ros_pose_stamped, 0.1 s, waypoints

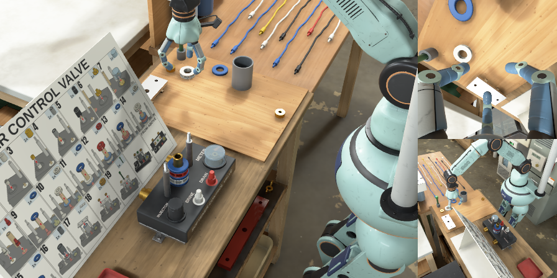R 570 -55 101, -1 1 -100, -21 98 1, 69, tips 0 -43 145, 37 22 145, -37 21 145. Base. Camera -49 1047 1067, 31 -63 -71, -89 -45 1
pose: {position: {x: 0.5699, y: -0.0546, z: 0.1010}, orientation: {x: 0.108, y: -0.994, z: -0.005, w: 0.003}}
gripper: {position: 0.0694}
thumb: {thumb_x: 0.0000, thumb_y: -0.0427, thumb_z: 0.1450}
index: {index_x: 0.0371, index_y: 0.0217, index_z: 0.1447}
middle: {middle_x: -0.0368, middle_y: 0.0212, middle_z: 0.1447}
base: {forward: 0.0000, left: 0.0000, turn_left: 0.000}

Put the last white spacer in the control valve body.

pose: {position: {x: 0.5962, y: -0.1102, z: 0.0567}, orientation: {x: 0.169, y: -0.986, z: -0.003, w: 0.001}}
gripper: {position: 0.0692}
thumb: {thumb_x: 0.0000, thumb_y: -0.0427, thumb_z: 0.1457}
index: {index_x: 0.0369, index_y: 0.0216, index_z: 0.1444}
middle: {middle_x: -0.0364, middle_y: 0.0211, middle_z: 0.1447}
